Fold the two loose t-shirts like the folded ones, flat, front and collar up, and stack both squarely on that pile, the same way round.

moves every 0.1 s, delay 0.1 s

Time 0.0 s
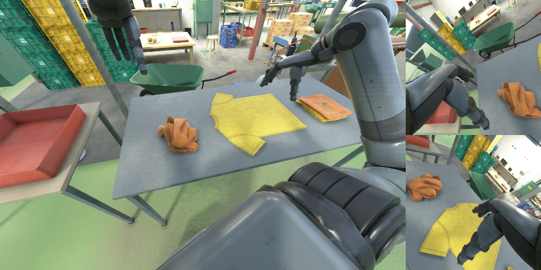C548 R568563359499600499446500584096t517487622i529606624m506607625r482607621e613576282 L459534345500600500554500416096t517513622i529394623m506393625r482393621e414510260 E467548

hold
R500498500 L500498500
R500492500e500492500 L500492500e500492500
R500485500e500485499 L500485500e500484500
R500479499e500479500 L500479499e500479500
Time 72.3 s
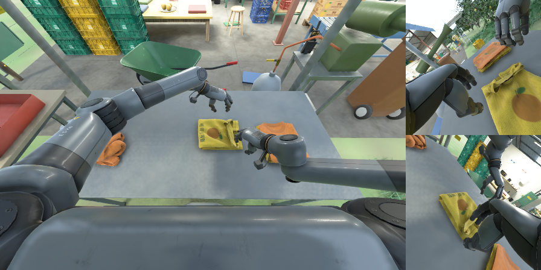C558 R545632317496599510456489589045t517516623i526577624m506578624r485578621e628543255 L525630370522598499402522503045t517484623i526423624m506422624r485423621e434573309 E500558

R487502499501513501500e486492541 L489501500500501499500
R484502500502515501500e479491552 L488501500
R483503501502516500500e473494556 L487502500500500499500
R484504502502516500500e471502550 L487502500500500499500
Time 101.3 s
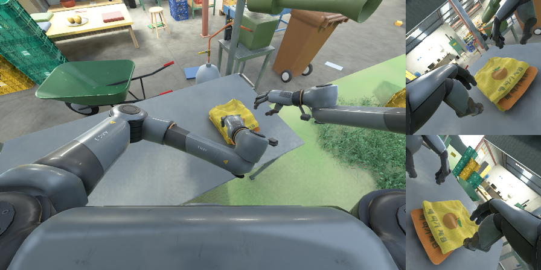C558 R573622361477595520420470551046t516516624i526577624m506578624r485578621e624537268 L534622331496596526517526405045t517484623i526423625m506423624r485422621e450578308 E500558

R485491518506507502500e501511500
R484490519506508503500e502513499
R485488519506509503500e501514500
R488487518506511503500e502515497
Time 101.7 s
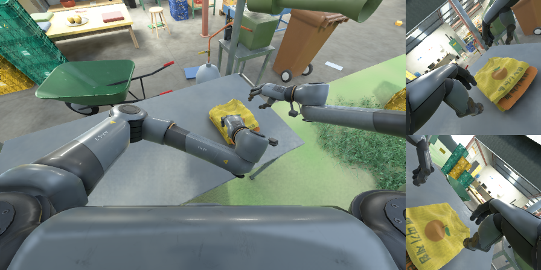C558 R566618370476592531427462557046t516516624i526577624m506578624r485578621e624543269 L534622331496596526517526405045t517484623i526423625m506423624r485422621e449578308 E500558

R490487517505512503500e502519496
R494486515503512503500
R498485513502513503500
R503485511501513503500
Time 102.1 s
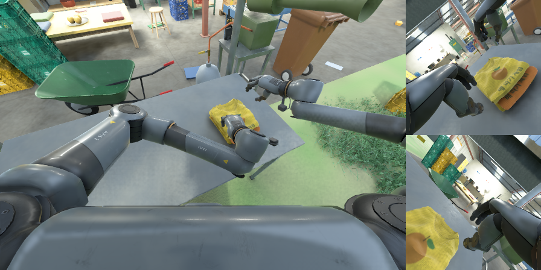C558 R563611377479589540440456566046t516516624i526577624m506578624r485578621e625549268 L534621331496596526517526405045t517484623i526423625m506423624r485422621e450578308 E500558

R508486507500514503500e502521489 L500500500
R513486504499514502500e502522487
R518488500498514502500e502520485
R522488497497514502500e502518484
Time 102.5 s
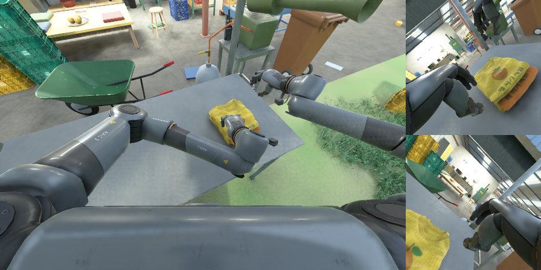C558 R568605380484589543459455579045t516516624i526577624m506578624r485578621e626560262 L534622331496597526517526405045t517484623i526423625m506423624r485422621e450578308 E500558

R525489494495514501500e502517482
R528491490494513501500e502515481
R529491486494512501500e502513479
R531492483494512500500e501512480
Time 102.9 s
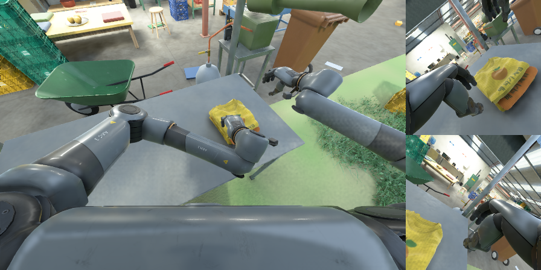C558 R579602376490592538475461588045t516516624i526577624m506578624r485578621e626565255 L534622331496597526517526405045t517484623i526423625m506423624r485422621e450578308 E500558

R531493482493511499500e501510480
R529494480493509499500e500509481
R527494479493508499500e500506482
R525494480493507499500e500505484 L499500500
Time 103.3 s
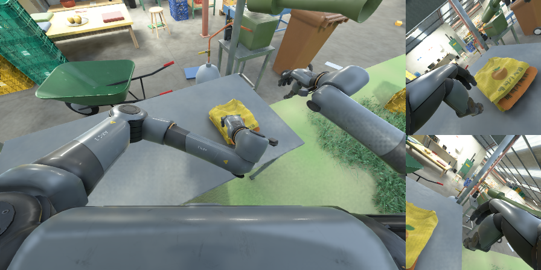C558 R592600367495595529489470595045t516516624i526577624m506578624r485578621e627569246 L534622331496597526517526405045t517484623i526423625m506423624r485422621e449578308 E500558

R523495481494506499500e500504485
R520495482495505499500e500502487
R517496484496504499500e500501488
R513497486496504499500e500500492
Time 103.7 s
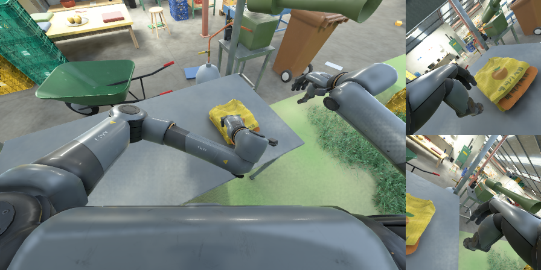C558 R602598359499598522497478598045t516516624i526577624m506578624r485578621e627571239 L533622331496597526517526405045t517484623i526423625m506423624r485422621e449578308 E500558

R510497489497503499500
R506498493498502499500 L500500500
R503499497
hold
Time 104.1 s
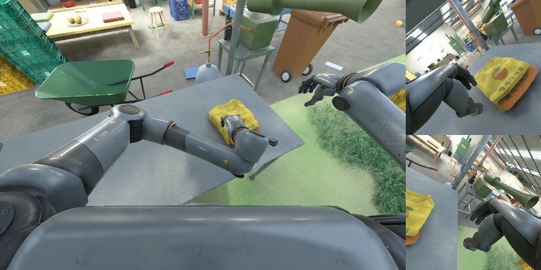C558 R606597354500598518501482598045t516516624i526577624m506578624r485578621e627571236 L533622331496596526517526405045t517484623i526423625m506423624r485422621e449578308 E500558

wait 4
R499500500
hold
hold
Li500499500
Lt513494501i501490500m500496501
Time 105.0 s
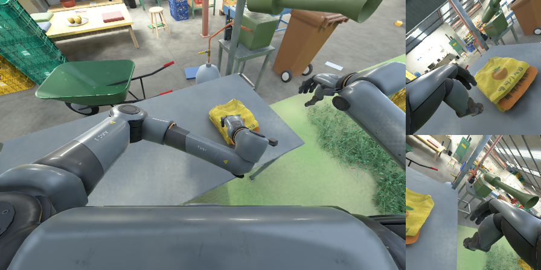C558 R606597354501598518501482598045t516516624i526577624m506578624r485578621e627571235 L533622331496596526517526405045t517484623i526423625m506423624r485422621e449578308 E500558

Lt538475495i503472497m500482503r499490501
Lt552454481i505450484m500458499r497471499
Lt541437463i506448475m500441486r495452490
Lt507434455i504466479m500445476r495450480
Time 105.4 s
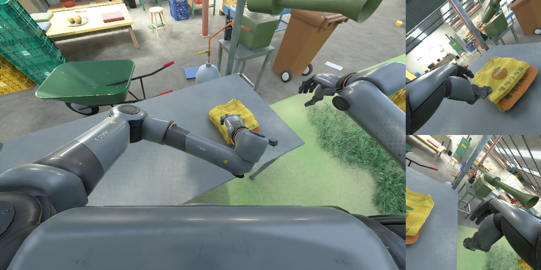C558 R606597354501598518501482598045t516516624i526577624m506578624r485578621e627571236 L533622331496596526517526405048t571444608i531376613m506383625r482394621e449578308 E500558

Li502485488r497467482
Li501492492
Lt495494496m500495494r499491491
Lt496497498m500497497
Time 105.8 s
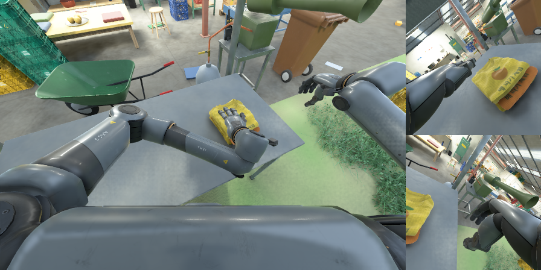C558 R606597354500598518501482598045t516516624i526577624m506578624r485578621e627571236 L533622331496596526517526405029t561399575i533358597m506349603r479361602e449578308 E500558

Lt496497499i500499499e499514493
L501500500t496498499r500498498e498530484
Le500537477
Le501536475
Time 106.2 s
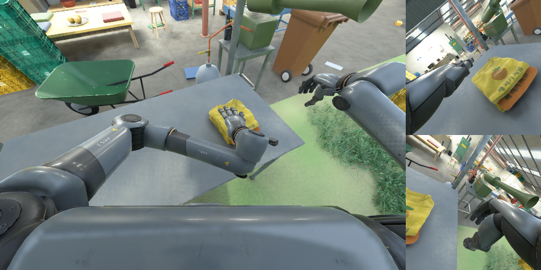C558 R606597354500598518501482598045t516516624i526577624m506578624r485578621e627571235 L534622331496597526517526405028t558397574i533357596m506347601r478356597e449584304 E500558

Le503534473
Le505533471
Le507530469
L499500500e509527468
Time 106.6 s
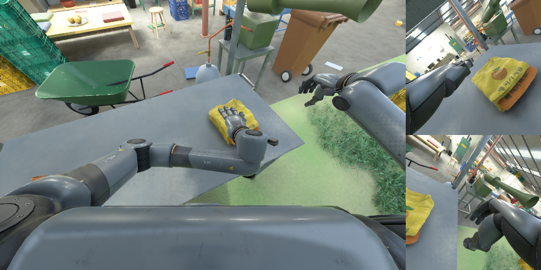C558 R606597354500598517501482598045t516516624i526577624m506578624r485578621e627571235 L534622331496597525517526405028t558397574i533357596m506347601r478356597e451602289 E500558

Le510525467
Le512522466
L500502504501503500500
L501505511502506500500
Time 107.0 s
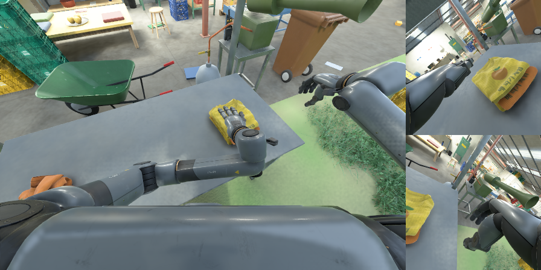C558 R606597354500598518501482598045t516516624i526577624m506578624r485578621e627571236 L534622332496597526515526405028t558397574i533357596m506347601r478356597e455611277 E500558

L500508517503509500500
R499500501 L500510520503510500500
L501510521503511499500
L501510521503512499500
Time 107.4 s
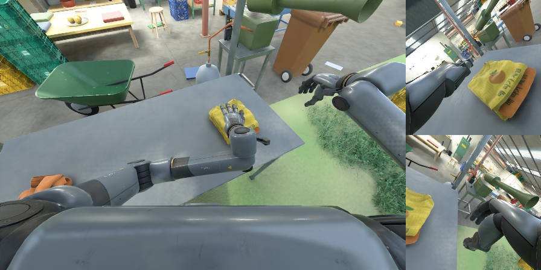C558 R606597354500598518501482598045t516516624i526577624m506578624r485578621e627571235 L534626339499596529503529404028t558397574i533357596m506347601r478356597e450610279 E500558

L501511521503513499500
L501511523503514499500
L501512524504514499500
L502512524504514498500e486496504
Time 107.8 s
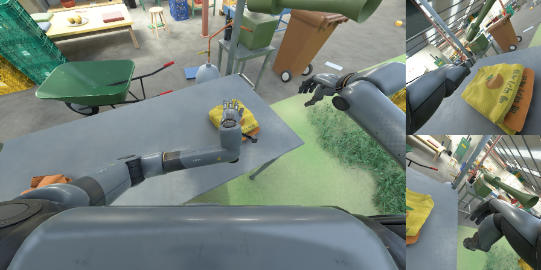C558 R606597354500598518501482598045t516516624i526577624m506578624r485578621e627571236 L535631349506594533484534407029t558397574i533357596m506347601r478356597e443608283 E500558

L502513523504515498500
L502513523504515499500
L502513523504516499500
L502513522504516499500
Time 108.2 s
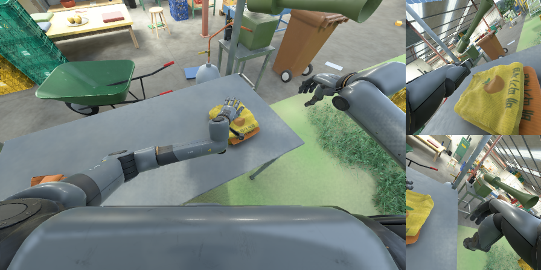C558 R606597354500598518501482598045t516516624i526577624m506578624r485578621e627571236 L536636360515592536464539415029t558397574i533357596m506347601r478356597e437605286 E500558

L502512523503516498500
L503512523503516497500
L503511524503515497500
L503510524502515497500
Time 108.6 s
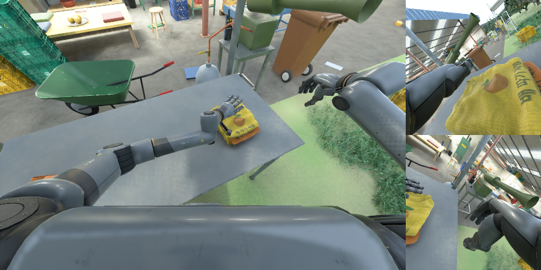C558 R606597354501598518501482598045t516516624i526577624m506578624r485578621e627571236 L538642370526590536446545428029t558397574i533357596m506347601r478356597e435601290 E500558

L504509524502516497500
L503510522502515497500
L502511518502514497500
L502512513502514497500
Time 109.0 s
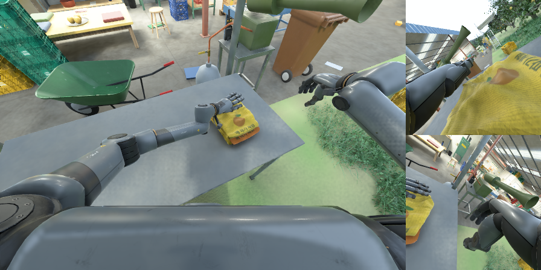C558 R606597354501598518501482598045t516516624i526577624m506578624r485578621e627571235 L540646380538587531433549444029t558397574i533357596m506347601r478356597e439596295 E500558

L501514509502512497500
L500516505502510498500
L500520501501506499500
L500525500
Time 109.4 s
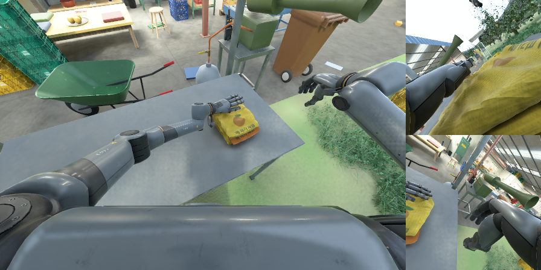C558 R606597354501598518501482598045t516516624i526577624m506578624r485578621e627571236 L541654383546585527426553458029t558397574i533357596m506347601r478356597e450594297 E500558

L500524500
L501515500500500500500
L500510500
L500509500
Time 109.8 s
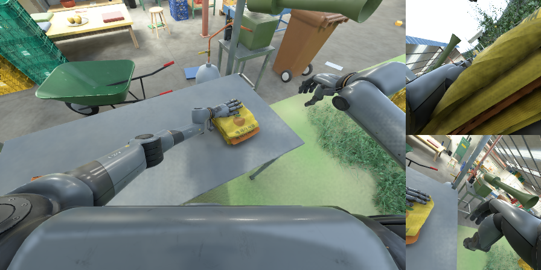C558 R606597354501598518501482598045t516516624i526577624m506578624r485578621e627571236 L541661383546585526426553458028t558397574i533357596m506347601r478356597e460595294 E500558

L501509499
L503510497500500500500e515496498
L501512499e510496500
L498512501e507499499
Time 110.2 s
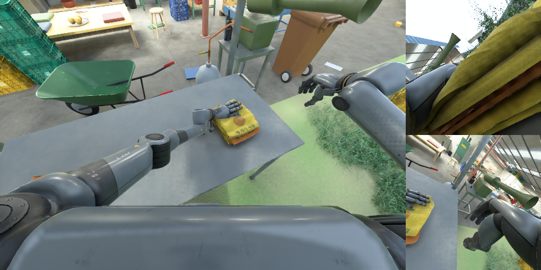C558 R606596354501598518501482598045t516516624i526577624m506578624r485578621e627571236 L542663383547585525426553458028t557397574i533357596m506347601r478356597e466594295 E500558

L498511501t501500501
hold
hold
hold
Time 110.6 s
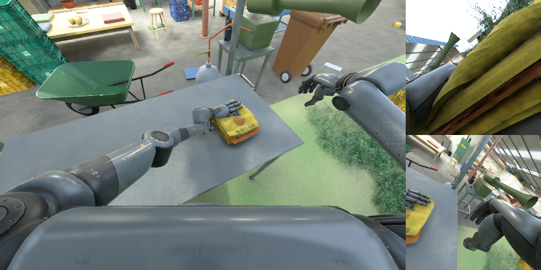C558 R606596355501598518501482598045t516516624i526577624m506578624r485578621e627571237 L541663385545585525426552458028t559397574i533357596m506347601r478356597e467592297 E500558

hold
Lt498500501
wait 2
L499509496500500499500
L499501497e473506503
L499492499502500498500
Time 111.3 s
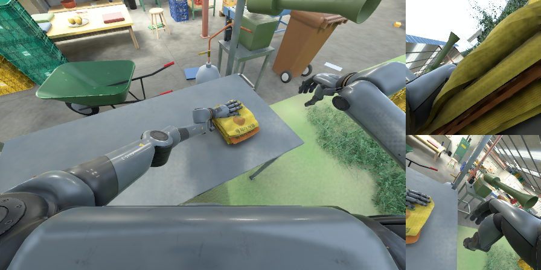C558 R606596355501598518501482598045t516516624i526577624m506578624r485578621e627571237 L541663385545586525425551457028t558397574i533357596m506347601r478356597e464592298 E500558

L499485500
L499479499
R499498498 L499479499
L499483498t501500499
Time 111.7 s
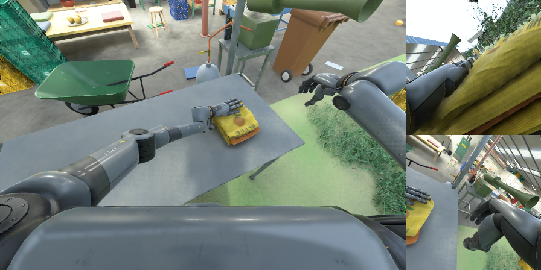C558 R606597354500598517501483598045t516516624i526577624m506578624r485578621e627571235 L541657383545585526426552458028t557397575i533357596m506347601r478356597e452593298 E500558

L502489495499500500500
L504493490499500501500
L507493482499500502500
L510493475499500502500
